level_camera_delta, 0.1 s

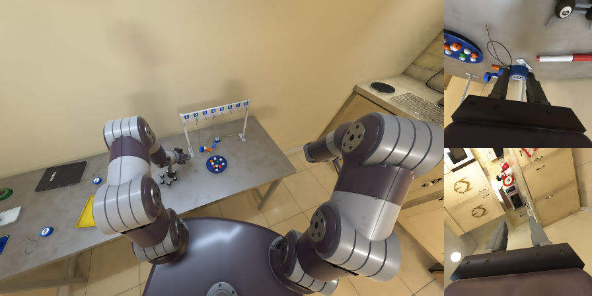R 529 441 352, 96 19 22, -23 96 18, 46. L -209 687 493, 23 76 61, -93 -1 36, 37. Base. Head 9 51. Camera 774, 0 78 63, 100 0 0

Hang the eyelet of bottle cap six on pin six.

R500500501 L509524486500500500494 B500500500 E499500
